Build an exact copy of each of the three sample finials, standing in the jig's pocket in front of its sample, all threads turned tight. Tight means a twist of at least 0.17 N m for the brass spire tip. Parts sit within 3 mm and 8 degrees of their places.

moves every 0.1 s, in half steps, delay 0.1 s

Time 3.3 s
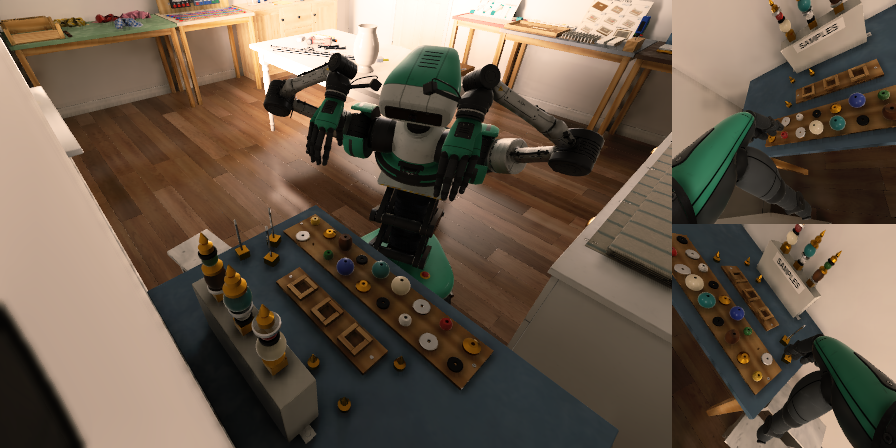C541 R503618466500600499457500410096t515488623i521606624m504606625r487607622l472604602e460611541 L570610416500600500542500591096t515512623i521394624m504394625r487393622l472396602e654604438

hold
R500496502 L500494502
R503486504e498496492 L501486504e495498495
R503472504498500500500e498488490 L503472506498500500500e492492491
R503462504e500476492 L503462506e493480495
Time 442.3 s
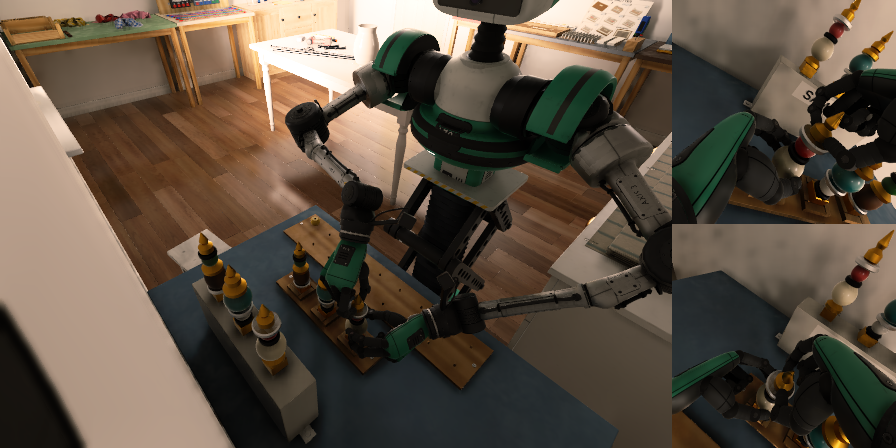C541 R515642351519596481440496420010t516529607i519563609m507545563r490543556l478542551e488598460 L518656349418534547550500587038t515483624i525430625m505429625r490457556l478458551e636595338

Lt501469492i497515496m501517493
hold
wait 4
R500502500502514500500
R500502500502526500500t506518491i503481489
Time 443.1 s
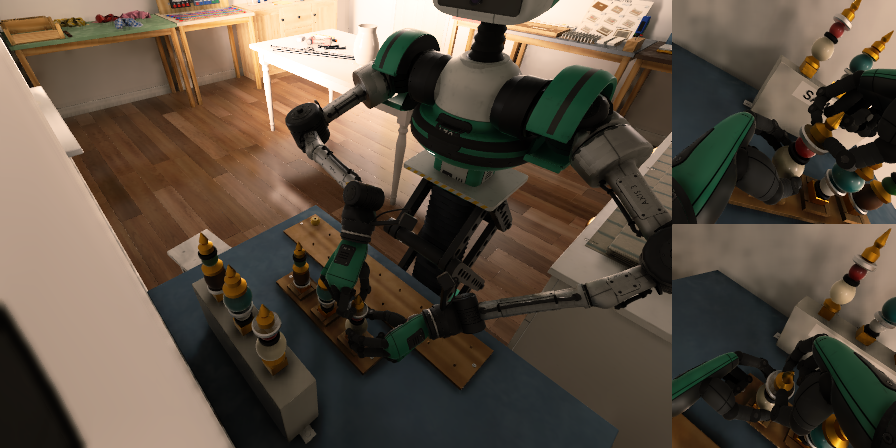C541 R515642351519596481439497421010t516528607i519563609m507545563r490543556l478542551e489598459 L518656349418534547550500587039t515483624i524430625m507429625r490457556l478458551e636595338

R502502500500530502500
R502502500500530502500
R502502500500532500500e512502479
R502502500500532500500
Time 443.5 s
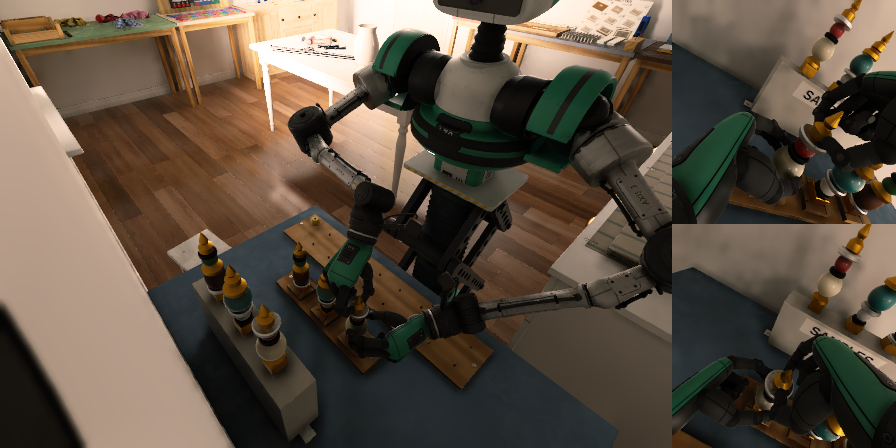C541 R515642351515597478424497435010t518528607i518562608m507545563r490543556l478542551e491599456 L518656349418534547550500587039t515483624i524430625m507429625r490457556l478458551e637595338

R502502500500530500500
R502502500500528500500
R502502498500520500500
R500502498
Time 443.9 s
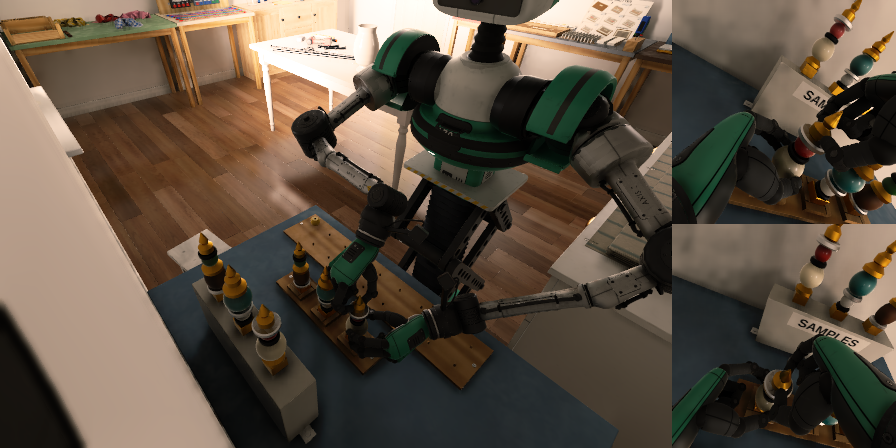C541 R515642351510596475413497450010t517528607i518562608m507545563r490543556l478542551e494600452 L518656349418534547550500587039t515483624i524430625m507429625r490457556l478458551e637595338

hold
hold
R500500500500500500500
hold
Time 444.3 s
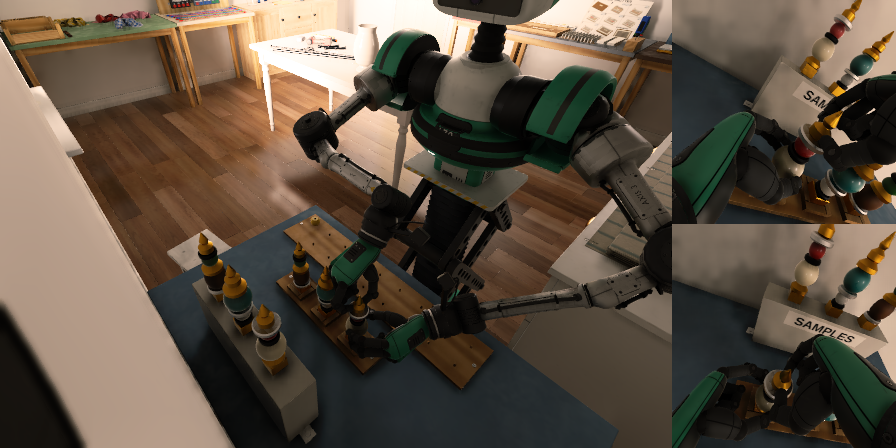C541 R515642351510596475412497452010t517528607i518562608m507545563r490543556l478542551e494600452 L518656349418534547550500587039t515483624i524430626m507429625r490457556l478458551e637595338

hold
hold
R500500500
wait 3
R500500498500498500500t503513494i503487493
R501502496t501504498i501496498
R501500496502498500500t500499500i500501500
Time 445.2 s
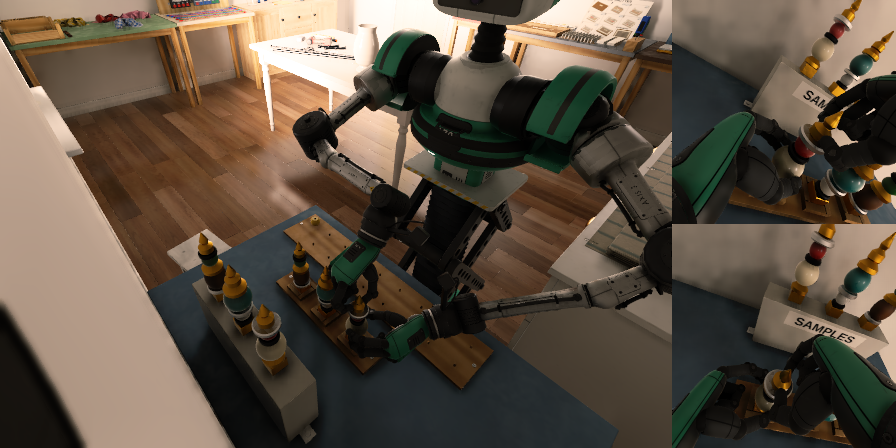C541 R515642351510596475413497451010t518528607i518562609m507545563r490543556l478542551e493600453 L518656349418534547550500587039t515483624i524430626m507429625r490457556l478458551e637595338

Rt500498500i499501500
Rt500497500i499502500
Rt500497500i499502500
Rt500494500i499508499m500499502r500499502l500499501
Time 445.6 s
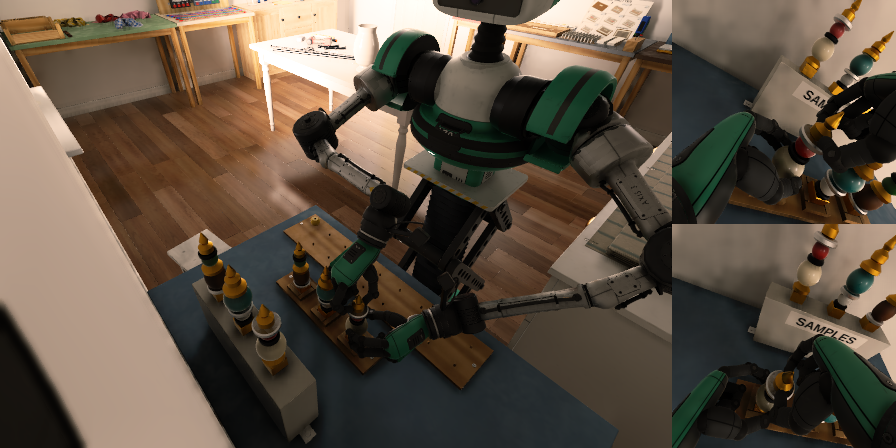C541 R515642351511597476413497450014t517525607i517565609m507545563r490543556l478542551e494600452 L518657349418534547550500587039t515483624i524430625m507429625r490457556l478458551e637595338

Rt499492499i499508499m500499506r500498504l500498503
Rt499495499l501498506
Rt500500499m500500506r500499506l500499504
Rm500500506l500500502
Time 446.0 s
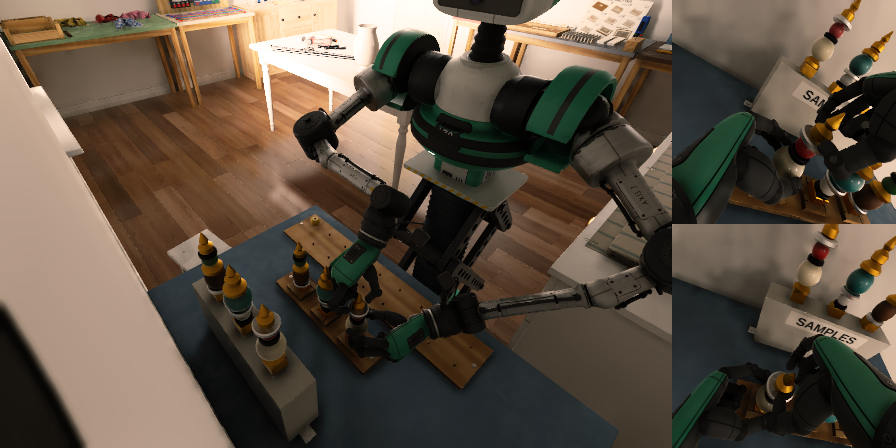C541 R515642351510597476413497450024t516519606i517573608m507544569r490541560l478540556e494600452 L518656349418534547549500587039t515483625i524430625m507430625r490457556l478458551e637595338

Rr500500504l500500502
hold
Rr500500502 Le505506503
Rl501500501 Le514518509
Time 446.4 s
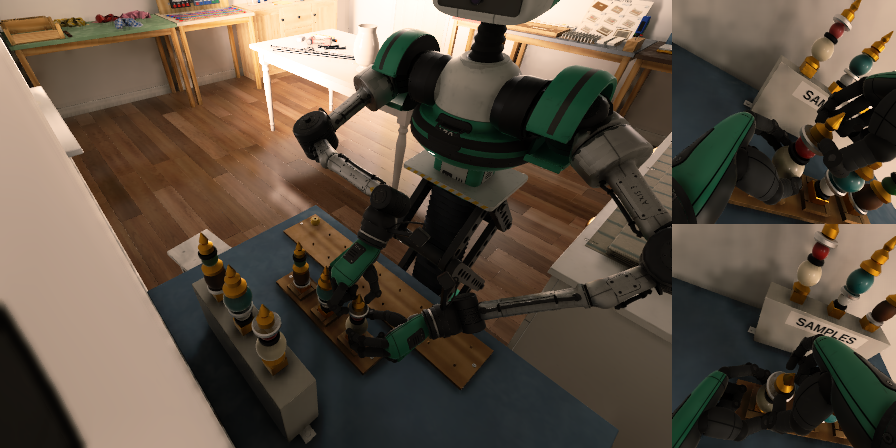C541 R515642351510597476413497450022t517521606i517573608m507544573r490541564l478540558e494600452 L518656349418534547549500587039t515483625i524430625m507430625r490457556l478458551e637595338

Rm499500501l501500501 Le521526516
Rr500499501 Le522530518
Rl500499501 Le522528518
Le520530521
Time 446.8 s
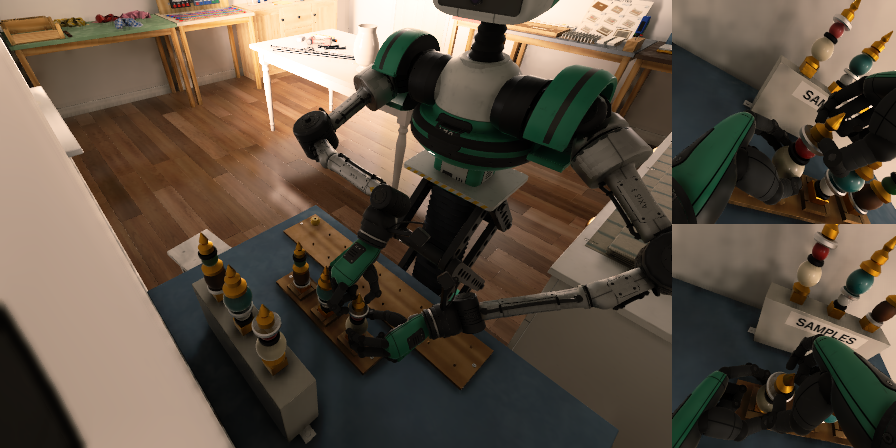C541 R515642351510597476413497450022t517521606i517573608m506544574r490540566l479539559e494600452 L518657349418534547550500587039t515483625i524430625m507430625r490457556l478458551e641601342

Le521530522
Lt502468492i499514496m499517493e519530523
Le517532523
Le517530523
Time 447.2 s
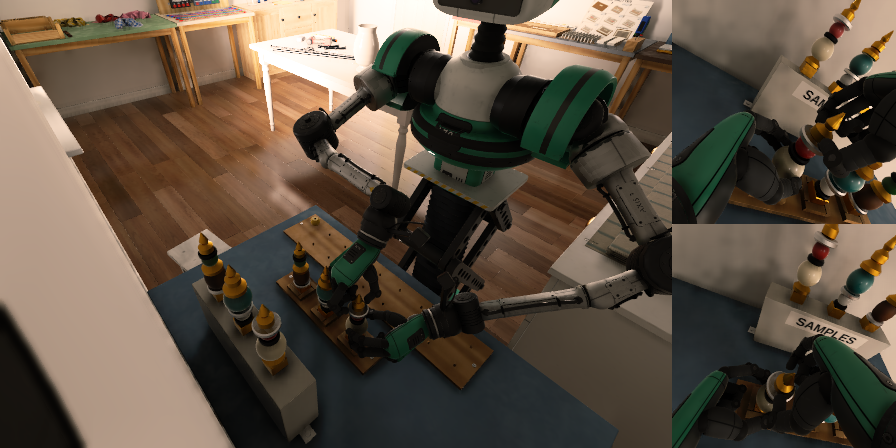C541 R515642351510597476413497450022t517521606i517573608m506544574r490540566l478539559e494600452 L518657349419534547550500587038t515484625i524431625m507430625r490457556l478458551e645607346

R500492500t499495501i499505500 L502498498500498500500t501482497i499507499m500510497e514524520
R498480500t498489507i498510507 Lt500498500i499500500m500501500
R494464509500498500500t499489509i499511509 Lt500501500i499499500m500499500
R487450529500494500500t499493507 Lt500501500i500498500m500498500
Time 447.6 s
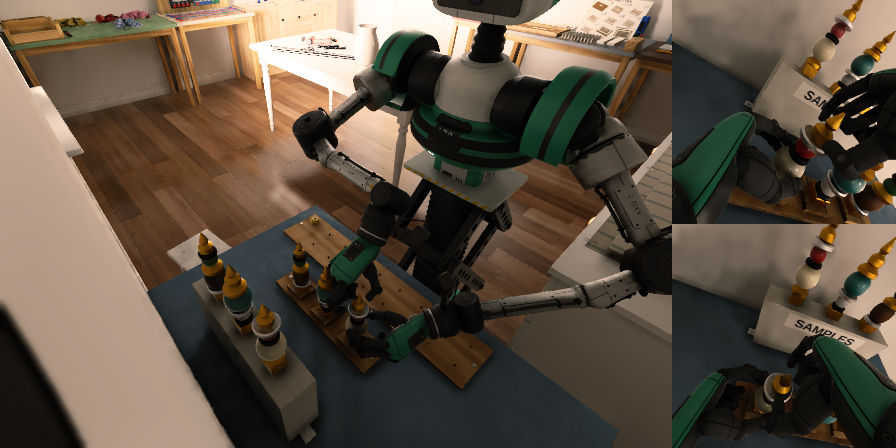C541 R514638351511597476413497450036t515512612i515582614m506544574r490540566l478539559e493599452 L518657349418534546549500587042t515486625i524429626m507429625r490457556l478458551e646610349

R475446552500490500500 Lt500501500i500498500m500498500
R463446572502488502500t499499501e453474572 Lt500502500i500497500m500498500
R456454586504486501500e452472589 Lt500505499i500491500m500493500r500501502l500501501
R453458593504484499500e456474600 Lt500508499i500487500m500488500r500502506l501502505
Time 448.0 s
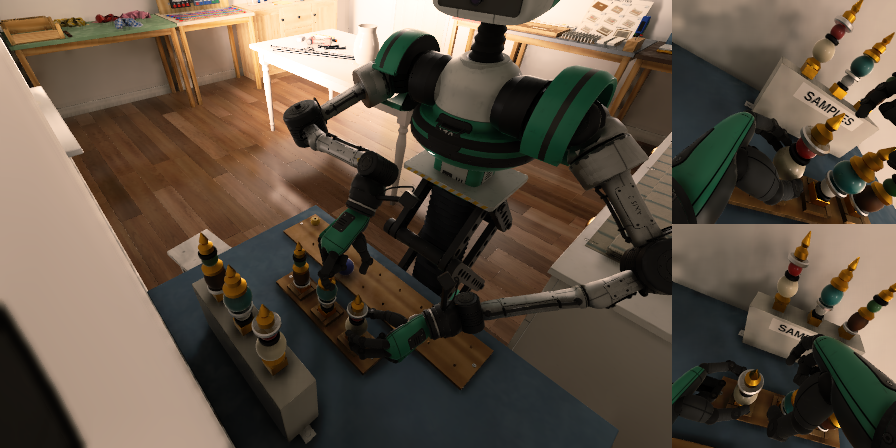C541 R508628365511597478418497444040t515509615i515585617m506544574r490540566l478539559e485595465 L518656349418534546549500587048t515488625i524425626m507425625r490457556l478458551e646610349

R453464595504482499500e464478609 L506498499t500505500m500489500r500501504l500501504
R452468597504482499500t501500500e473476613 L517494493r500502504l501502504
R452470597504482501500e482472618 L533486481r500501505l500501504
R452472597504482499500e491470622 L551478470t500499500l501501504
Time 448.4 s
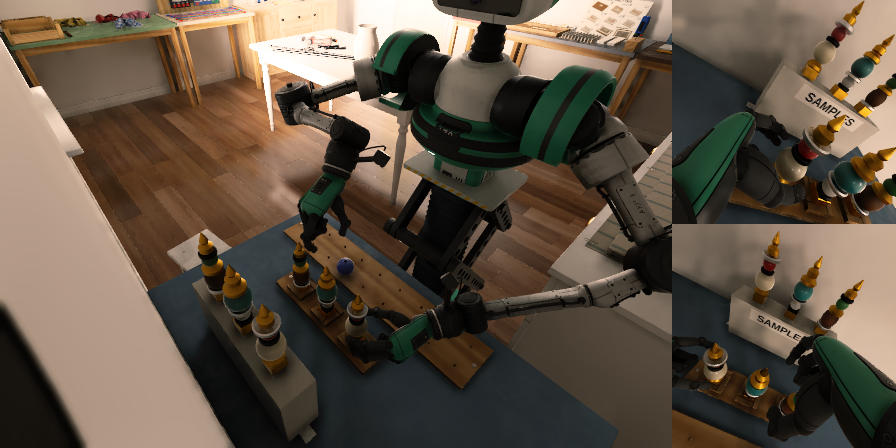C541 R499621384514597481425498434040t515509615i515585617m506544574r490540566l478539559e479590488 L521655347418534546549500587064t515493625i524415626m507415625r490460562l479461556e649608349

R454474597504482499500e501466622 L561468468498504498500r500499503
R454476597504484499500 L559456476490512492500r500500502
R456476590502486502500 L548448485485520485500l500500501
R460482577502490500500 L540448488480524479500
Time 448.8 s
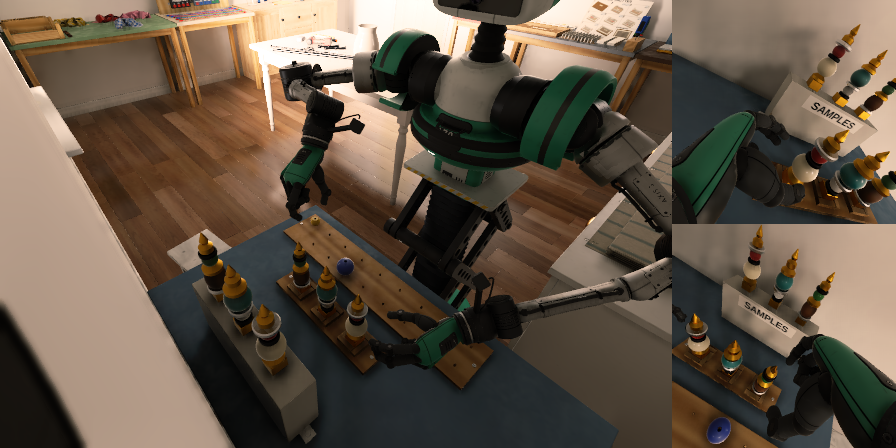C541 R490616403515598485433499426040t515509615i515585617m506544574r490540566l478539559e481583512 L533647342424542549555502583063t515492624i524414626m507414625r490460566l479461559e659596348

R469488561502492500500 L539452490479524478500e530436496
R477492541 L539452490478524480500e527446503
R488494525502496500500 L537454493480526479500
L533452494480528479500
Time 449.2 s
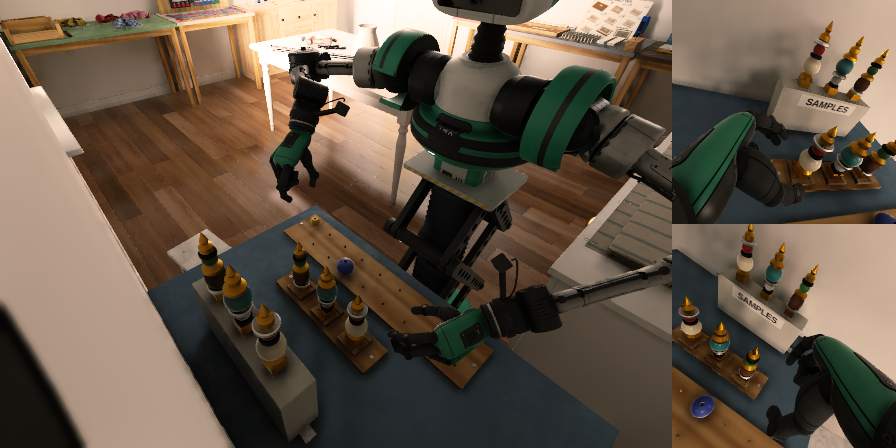C541 R485614412515598486436499423040t515509615i515585617m506544574r490540566l478539559e485579523 L541639341440560553569504573063t515492624i524414626m507414625r490460566l479461560e664583347

R498498502 L533454494479526478500
L535454493477526478500
R498500500 L535454493480524479500
L533456494482522483500
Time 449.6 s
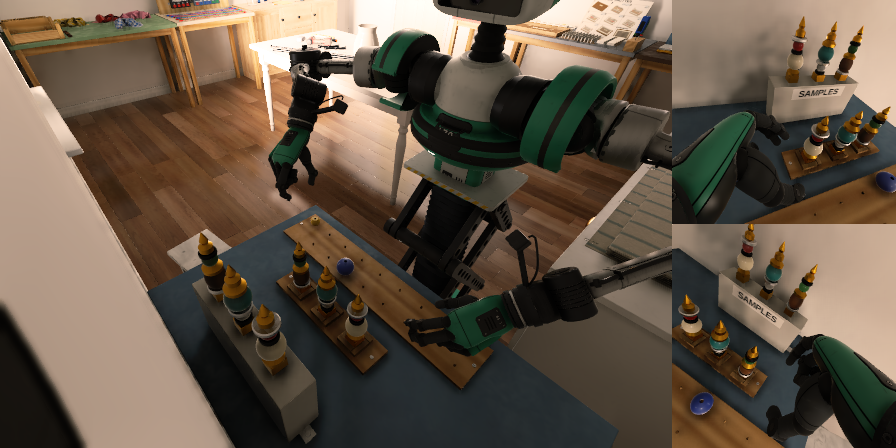C541 R485614413516598487436500423040t515509615i515585617m506544574r490540566l478539559e485579523 L549630339460575552581503559063t515492624i524414626m507414625r490460566l479461560e664564347

L530464496487516486500
L524474495492512491500
L516484497495508495500
L508492498
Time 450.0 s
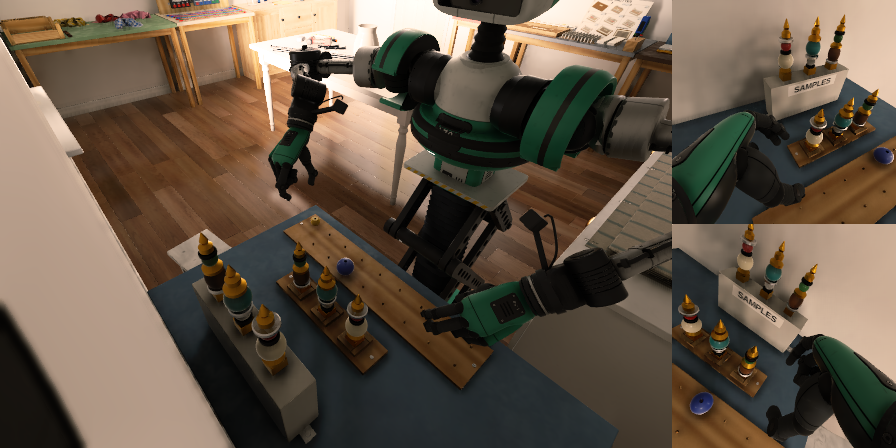C541 R485614413516598487436500423040t515509615i515585617m506544574r490540566l478539559e485579523 L554625338470581550586501551063t515492624i524414626m507414625r490460566l479461560e665557349

hold
hold
hold
hold
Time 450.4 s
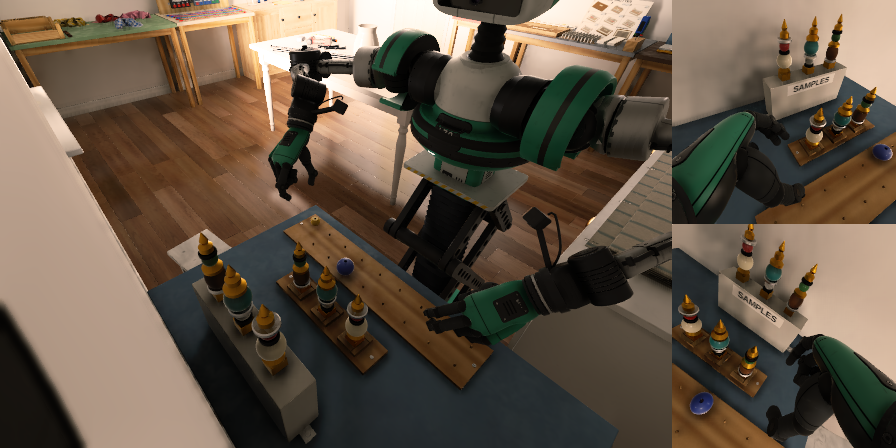C541 R485614413516598487436500423040t515509615i515585617m506544574r490540566l478539559e485579523 L555624338470582549586500551063t515492624i524414626m507414625r490460566l479461560e665556349

hold
hold
hold
hold
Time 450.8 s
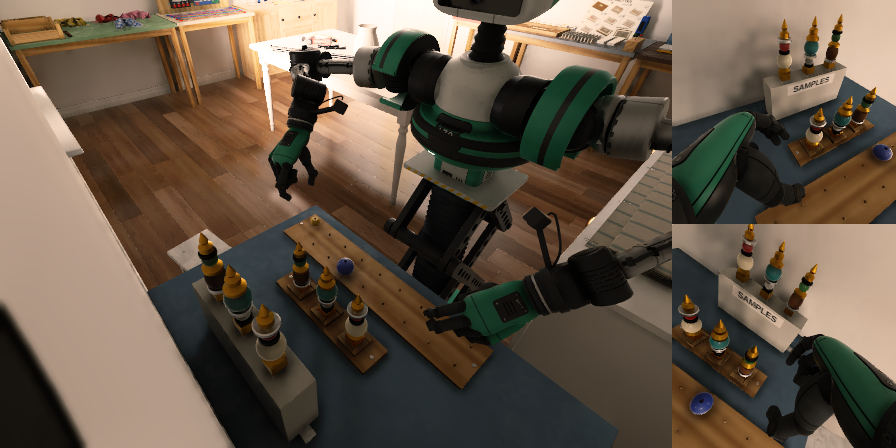C541 R485614413516598487436500423040t515509615i515585617m506544574r490540566l478539559e485579523 L555624338470582550586500551063t515492624i524414626m507414625r490460566l479461560e665556349

done
